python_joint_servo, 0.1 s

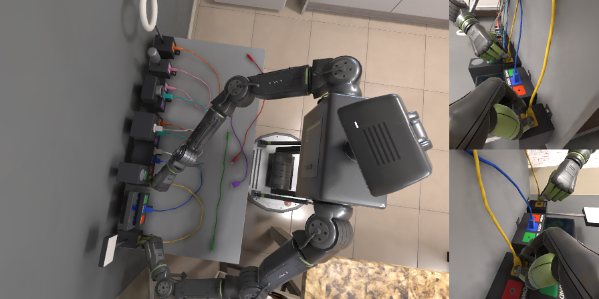R joints 66 -3 -93 53 33 -22 -16, 623 161 51, 74 0 -67, 3 100 3, 0, tips 18 38 124, 19 57 125, 6 45 63, -10 43 56, -22 41 51. L joints 39 46 -30 49 115 -58 -146, 618 402 50, 79 -5 -61, 4 100 -2, 0, tips 17 -37 124, 16 -57 125, 7 -45 63, -10 -43 56, -22 -42 51. Torso joints 444. Base. Camera 339 145 1131, 2 -14 -99, -99 -15 1
right.servo_j([1.155, -0.060, -1.625, 0.933, 0.581, -0.376, -0.275])
right.gripper.move(0.000)
right.move_thumb(0.018, 0.038, 0.124)
right.move_index(0.019, 0.057, 0.125)
right.move_middle(0.006, 0.045, 0.063)
right.move_ring(-0.010, 0.043, 0.056)
right.move_little(-0.022, 0.041, 0.051)
left.servo_j([0.683, 0.795, -0.522, 0.861, 2.013, -1.013, -2.556])
left.gripper.move(0.000)
left.move_thumb(0.017, -0.037, 0.124)
left.move_index(0.016, -0.057, 0.125)
left.move_middle(0.007, -0.045, 0.063)
left.move_ring(-0.010, -0.043, 0.056)
left.move_little(-0.022, -0.042, 0.051)
torso.move(0.444)
base.move(0.000, 0.000, 0.000)

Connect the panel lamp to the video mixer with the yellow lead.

right.servo_j([1.161, -0.059, -1.618, 0.951, 0.574, -0.397, -0.267])
right.move_thumb(0.018, 0.037, 0.124)
right.move_index(0.017, 0.058, 0.125)
left.servo_j([0.687, 0.822, -0.563, 0.895, 2.047, -0.990, -2.539])
left.move_thumb(0.017, -0.036, 0.124)
left.move_index(0.016, -0.058, 0.125)
left.move_middle(0.006, -0.045, 0.063)
